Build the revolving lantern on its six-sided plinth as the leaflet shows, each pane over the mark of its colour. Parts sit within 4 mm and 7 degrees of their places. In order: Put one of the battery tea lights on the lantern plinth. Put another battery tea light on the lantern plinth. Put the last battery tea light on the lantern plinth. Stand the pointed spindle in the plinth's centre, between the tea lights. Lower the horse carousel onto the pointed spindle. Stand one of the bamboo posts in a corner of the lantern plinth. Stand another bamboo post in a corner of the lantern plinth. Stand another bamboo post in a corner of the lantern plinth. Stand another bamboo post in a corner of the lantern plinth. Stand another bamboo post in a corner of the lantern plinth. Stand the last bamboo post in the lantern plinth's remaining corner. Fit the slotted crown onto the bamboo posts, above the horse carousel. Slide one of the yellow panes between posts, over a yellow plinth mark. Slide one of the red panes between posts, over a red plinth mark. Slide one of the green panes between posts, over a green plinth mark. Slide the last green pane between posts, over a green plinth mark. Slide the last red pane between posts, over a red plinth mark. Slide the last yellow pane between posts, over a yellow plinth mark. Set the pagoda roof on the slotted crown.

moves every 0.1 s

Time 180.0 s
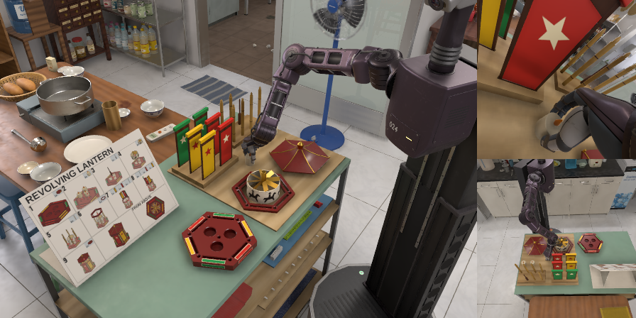C538 R514753579500600501461499592033t513512605i520558606m505558606r492534556l483533550e553656585

Rt500500499i500499500m500495500
Rt500505499i500498499m500498499
Rt501512498i500495498m500497498r500500498l500500498
R500496498t501516498i499494499m500495498
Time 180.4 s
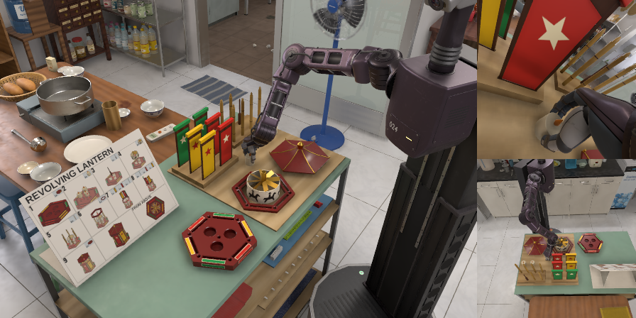C538 R514753579500600501461499592031t513513604i520557605m505557605r492534555l483533549e553656585

R500490497500499500500i499494499r500500497l500500498
R499485489500497500500i499492499m500493498l500500498
R496483477500494500500t500514498i499491498r500500498
R492483464500490500500r500500498l501500498
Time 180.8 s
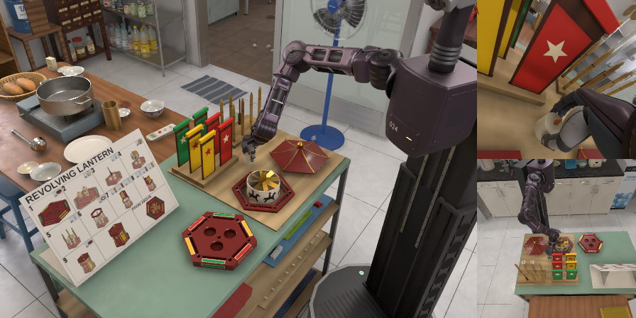C538 R512747573500600500456500590030t513514605i520557606m505557605r492534552l482533547e554654586

R486483455500487500500
R482483450500484500500t501516497m500493497r500500498l500500498
R479483450500483500500r500500498l500500498e482496478
R477484451500482500500r500500498e482495477
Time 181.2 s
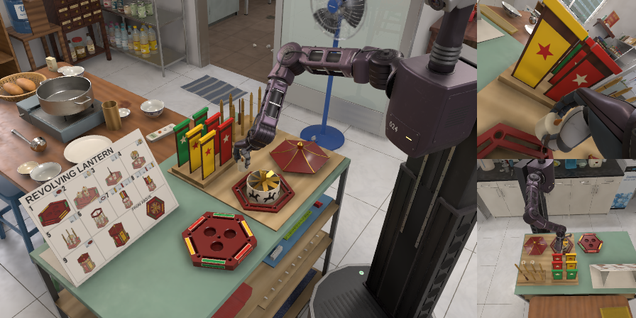C538 R505740553500600501438500578030t512514605i520557606m505557605r492533550l482533545e548653580

R474485452500481500500t502517497r500501498l500501499e482495475
R475487454500481500500
R476487454500481500500
R478490454499481500500
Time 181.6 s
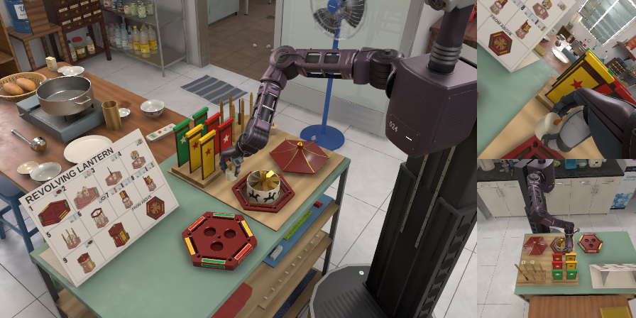C538 R494735535500600501419500559030t513514605i520557606m505557605r492534548l482534544e541652570

R479492454499480501500r499501499l500501499
R482495453500480501500e488497473
R484497452500481501500
R487500450500481500500
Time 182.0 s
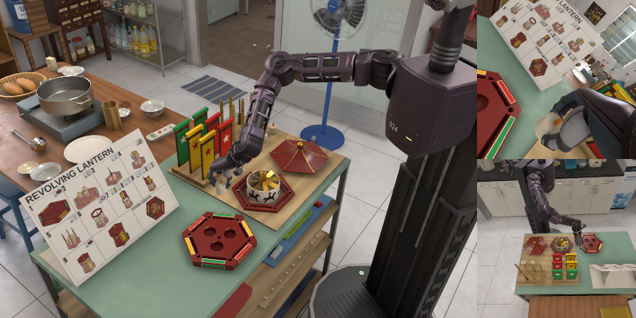C538 R487734516500600501406500535030t513514605i520557606m505557605r491535547l482535543e536651558

R491503448500481500500
R494506446500481500500
R497509445499481500500e495508463
R499511445499482500500
